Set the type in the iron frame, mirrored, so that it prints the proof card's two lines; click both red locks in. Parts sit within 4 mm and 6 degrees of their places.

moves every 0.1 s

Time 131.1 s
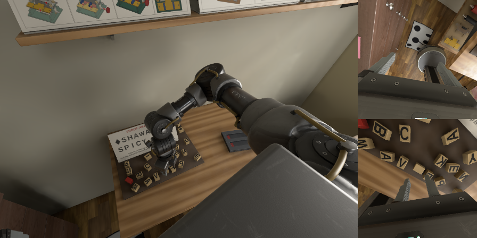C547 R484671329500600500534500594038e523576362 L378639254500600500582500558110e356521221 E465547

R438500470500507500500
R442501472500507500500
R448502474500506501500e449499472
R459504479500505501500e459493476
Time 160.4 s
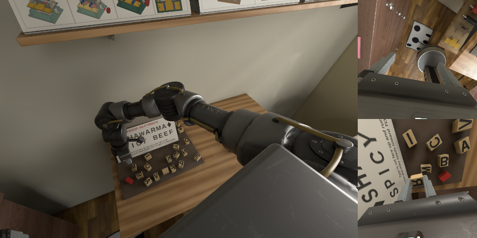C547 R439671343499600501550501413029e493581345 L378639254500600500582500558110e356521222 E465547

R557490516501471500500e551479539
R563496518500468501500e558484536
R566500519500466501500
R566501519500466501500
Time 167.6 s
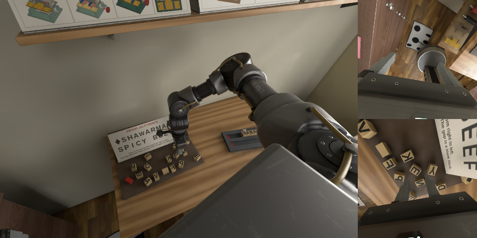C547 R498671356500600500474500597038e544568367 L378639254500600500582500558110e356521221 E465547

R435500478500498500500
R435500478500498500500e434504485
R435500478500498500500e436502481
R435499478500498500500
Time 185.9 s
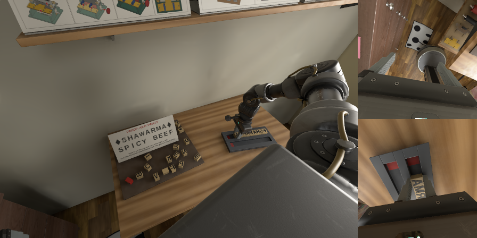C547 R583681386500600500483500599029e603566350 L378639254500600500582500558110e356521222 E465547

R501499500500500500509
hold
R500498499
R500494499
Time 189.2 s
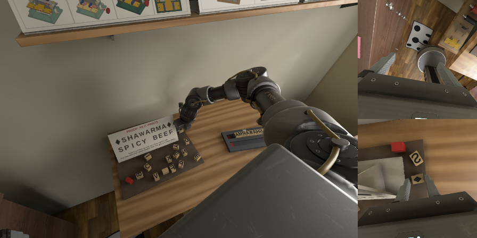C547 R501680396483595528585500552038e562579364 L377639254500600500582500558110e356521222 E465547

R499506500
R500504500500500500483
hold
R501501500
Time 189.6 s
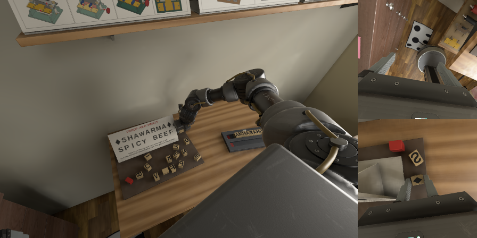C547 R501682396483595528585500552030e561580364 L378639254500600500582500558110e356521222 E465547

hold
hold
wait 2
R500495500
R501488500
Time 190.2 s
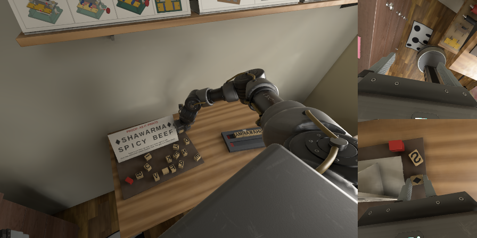C547 R501682396483595528585500552029e562579364 L378639254500600500582500558110e356521222 E465547

R503478500500502500500
R507473498500505500500
R521476496500516499500
R538483494500528498500
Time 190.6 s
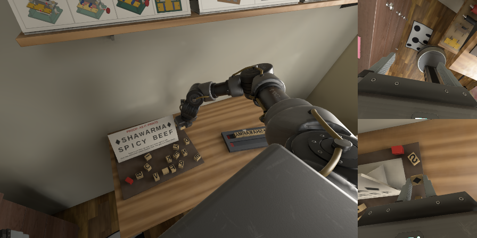C547 R505672396486595529590500543029e567574364 L378639254500600500582500558110e356521222 E465547

R551490492500538497500e517493498
R560496491500544496500e513495498
R564500490500547495500
R565500490499548495500
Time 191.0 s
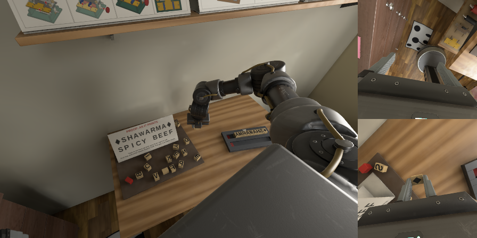C547 R524669393505595532600496495029e574572363 L377639254500600500582500558110e356521221 E465547

R565500489498548496500
R565501489498549496500e514493497
R565501489498548497500e511485499
R562500490497546497500e514482498
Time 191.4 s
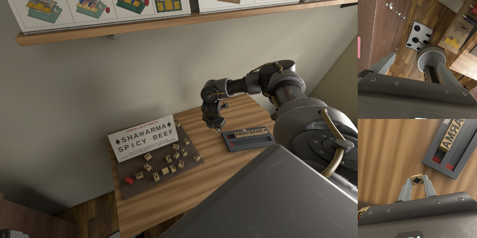C547 R553669388529594516569491428029e580570362 L377639254500600500582500558110e356521221 E465547

R556501491497542498500e515491496
R547502492497535498500e514498495
R536504494498526499500
R524506496499518500500
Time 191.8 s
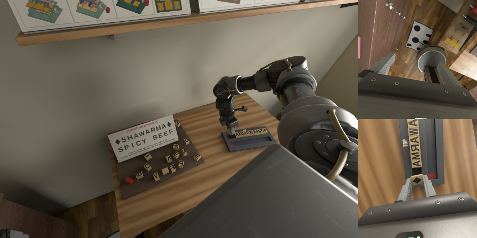C547 R573670385535594496526487404029e586567359 L377639254500600500582500558110e356521221 E465547

R513508498499510500500
R504508499
hold
R499502500
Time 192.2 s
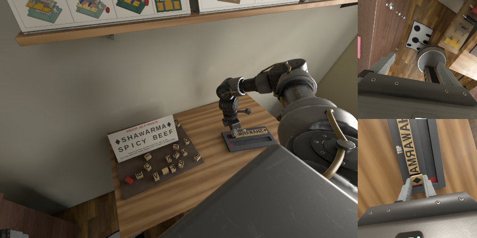C547 R576673384534594492517486402029e586569359 L377639254500600500582500558110e356521221 E465547

hold
hold
hold
R501507500
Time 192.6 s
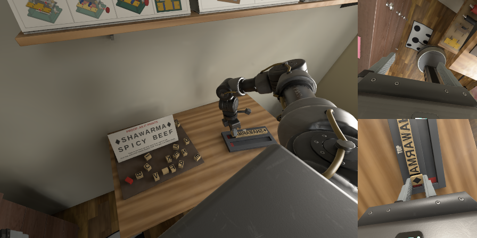C547 R576673384534594492517486403029e586569359 L377639254500600500582500558110e356521221 E465547

R500513501
R500513503
R499509506502500500500
R502507503507500501500
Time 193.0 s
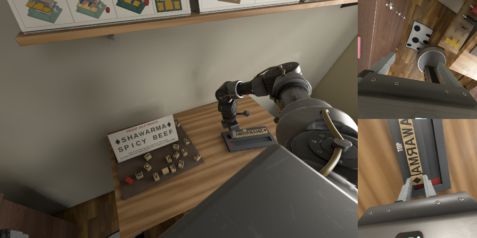C548 R576678385535594494517487402029e584572359 L378639254500600500582500558110e356521221 E465547

R503506499512500502500
R504505498511500502500
R504504499506500502500
hold
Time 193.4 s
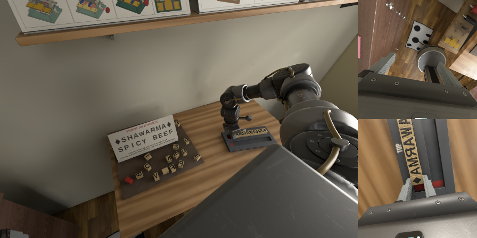C547 R577680385532595506517500402029e590572357 L377639254500600500582500558110e356521221 E465547

hold
hold
hold
R501500499500500499510
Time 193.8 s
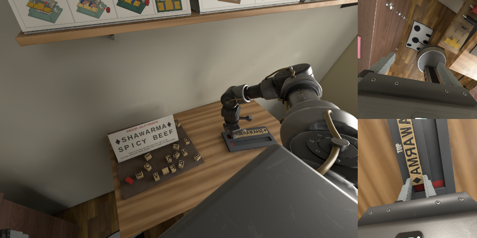C547 R578680385532595506517500402029e591571356 L378639254500600500582500558110e356521221 E465547

R502499499500500499509
R501499500500500500500
R499498501
R499494500
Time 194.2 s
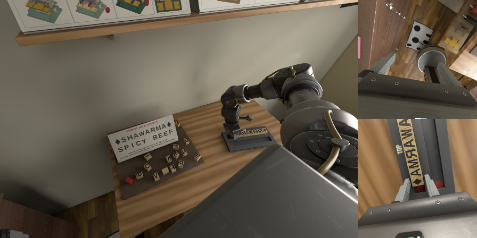C547 R578680385532595505517500401038e591571356 L377639254500600500582500558110e356521221 E465547

R498489500
R493483502500498501500
R484481504500496502500
R468484509499492505500
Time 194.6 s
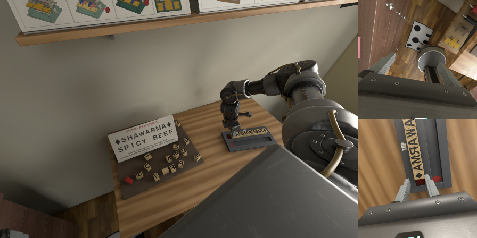C547 R573673386530595507521500402038e592568356 L377639254500600500582500558110e356521221 E465547

R452490514498489507500
R441496518497486509500e470498514
R437499519496485509500
R437499519496485509500
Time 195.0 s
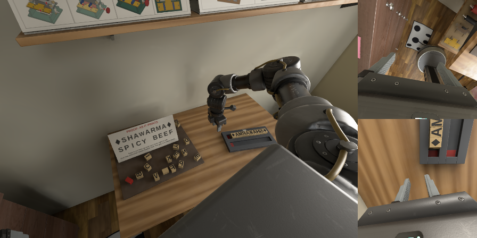C547 R550671393517598507540499408038e581568361 L378639254500600500582500558110e356521221 E465547

R437500518496485509500
R436500518495484510500
R436500518495484509500
R436499518495484509500
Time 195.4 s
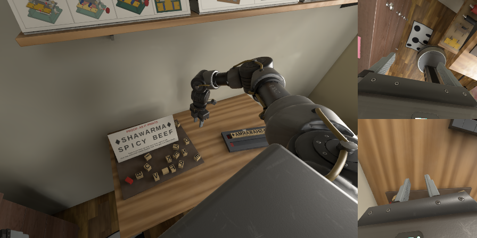C547 R523671401503600502559499419038e563570366 L377639254500600500582500558110e356521222 E465547

R437500518494485508500
R442501517494486507500
R450503515495488506500
R463505511496491504500
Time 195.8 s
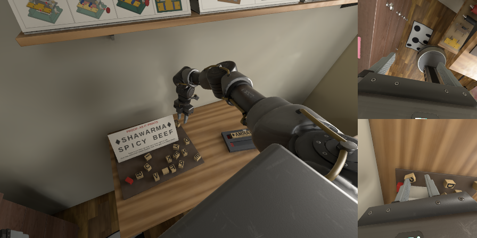C548 R501672407494600492573499432038e537574365 L378639254500600500582500558110e356521221 E465547

R474507508497494503500e442517484
R485508505499497502500e463516486
R495508503
R500506502
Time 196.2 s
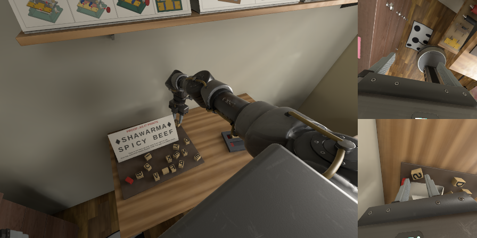C547 R496675409492599490576500435038e520580360 L378639254500600500582500558110e356521221 E465547

hold
hold
R500500500
hold
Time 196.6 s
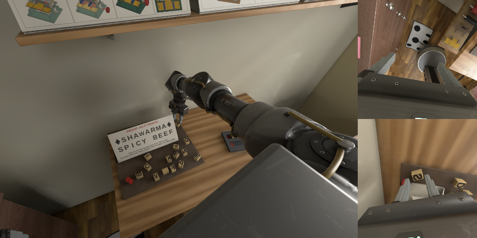C547 R496675409492599490576500435038e519581359 L378639254500600500582500558110e356521221 E465547

hold
hold
hold
R500504499500497500500
R500508498500494500500
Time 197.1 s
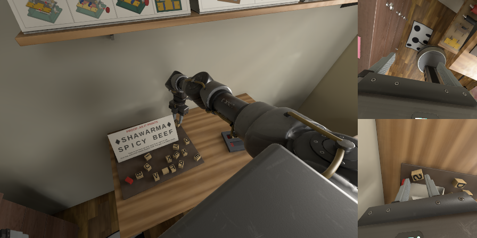C547 R496676409492599490577500436038e519581359 L377639254500600500582500558110e356521221 E465547

R499510498
R500509499
R500509499
R500509500
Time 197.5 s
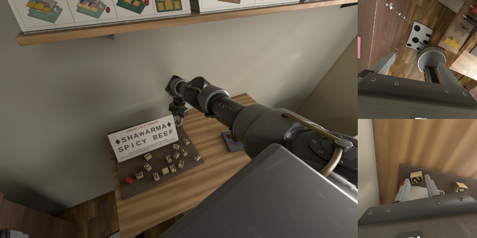C547 R496680409493599490579500439038e517585357 L378639254500600500582500558110e356521221 E465547

R500507500
R500504501501500500483
hold
R500501500
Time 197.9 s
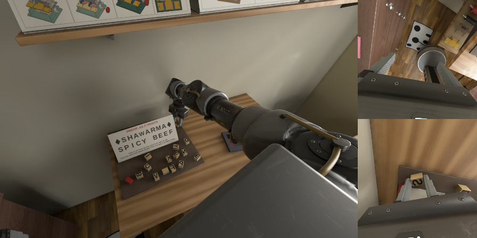C547 R496682409493599491579500439030e517587356 L378639254500600500582500558110e356521221 E465547

hold
hold
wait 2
R500494499
R501487499500499500500
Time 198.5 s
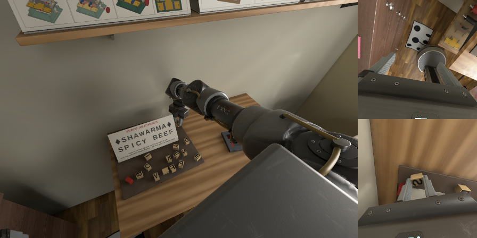C547 R496681408493599491579500439029e517586357 L378639254500600500582500558110e356521221 E465547

R504477500500497500500
R511472497499494500490
R527474492499484499500
R544481487499472498500
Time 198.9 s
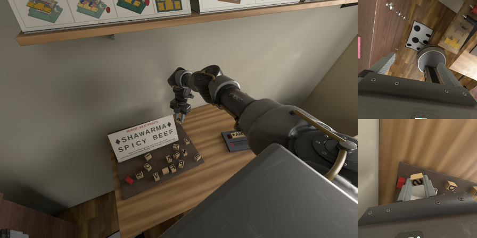C547 R499673408493599490583500444029e529575364 L378639254500600500582500558110e356521221 E465547

R558489483499464498500
R565496481498460498500
R566499480499459498500
R566500480500459497500
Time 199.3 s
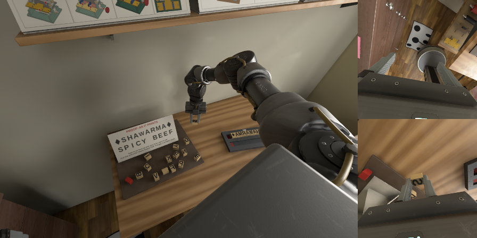C548 R525669400503599488600497500029e553566367 L377639254500600500582500558110e356521221 E465547

R567500480500459497500
R566500481500459498500e555490490
R567500481501458498500e560494485
R566500480501459498500e561498480
